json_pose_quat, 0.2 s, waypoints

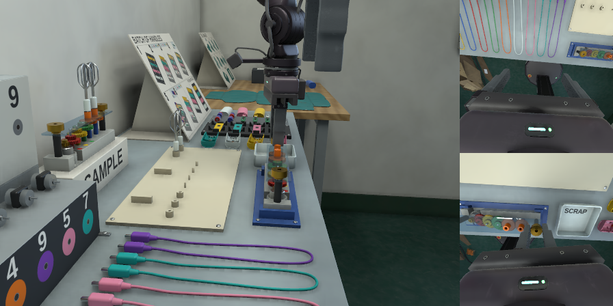R 388 -239 884, 1 0 -100, 14 -99 0, 24. L 366 131 1063, 0 0 -100, 0 -100 0, 110. Base. Camera 416 529 1082, 8 -95 -29, -100 -9 2
{"right": {"position": [0.388, -0.239, 0.884], "rotation": [0.000, -0.998, -0.068, -0.003], "gripper": 0.024}, "left": {"position": [0.366, 0.131, 1.063], "rotation": [0.000, -1.000, 0.000, 0.001], "gripper": 0.110}, "base": [0.000, 0.000, 0.000]}

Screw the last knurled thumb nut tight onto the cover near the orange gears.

{"right": {"position": [0.387, -0.240, 0.884], "rotation": [0.001, -1.000, -0.021, -0.001], "gripper": 0.039}, "left": {"position": [0.366, 0.130, 1.063]}}
